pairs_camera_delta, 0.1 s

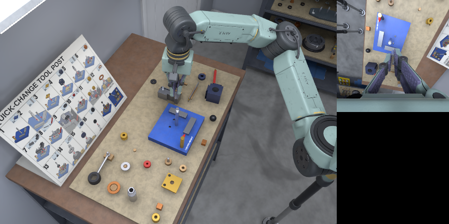R 25 -75 927, -1 60 80, -98 -16 11, 6. Base. Camera 906, 1 -60 -80

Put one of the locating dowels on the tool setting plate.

position x=-2 y=+16 z=+32 rotation rx=+0.3 ry=+0.0 rz=+0.0 grip=-6 | base forward=+0 left=+0 turn_left=+0.0
